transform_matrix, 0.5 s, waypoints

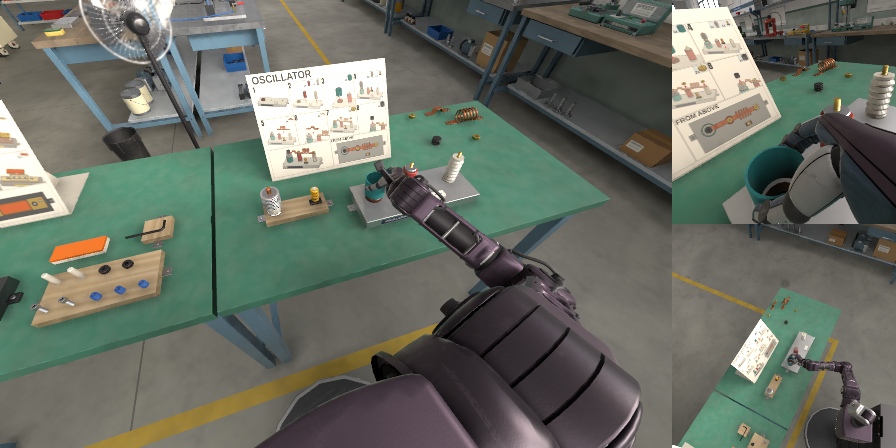R 491 -411 929, 71 19 -67, 26 -97 0, 51, tips 13 5 105, 20 69 105, 5 69 105, -9 36 47, -18 35 42. Base. Head -32 52. Camera 114 -43 1400, 52 -33 -79, -53 -85 0
matrix: 0.652 0.258 0.713 0.491 0.172 -0.966 0.192 -0.411 0.738 -0.003 -0.674 0.929; gripper: 0.051; thumb: 0.013 0.005 0.105; index: 0.020 0.069 0.105; middle: 0.005 0.069 0.105; ring: -0.009 0.036 0.047; little: -0.018 0.035 0.042
base: 0.000 0.000 0.000
head: -0.560 0.907

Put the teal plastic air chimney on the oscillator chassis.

matrix: 0.653 0.258 0.713 0.491 0.171 -0.966 0.192 -0.411 0.738 -0.003 -0.675 0.921; gripper: 0.036; thumb: 0.014 0.026 0.103; index: 0.019 0.058 0.104; middle: 0.005 0.058 0.103
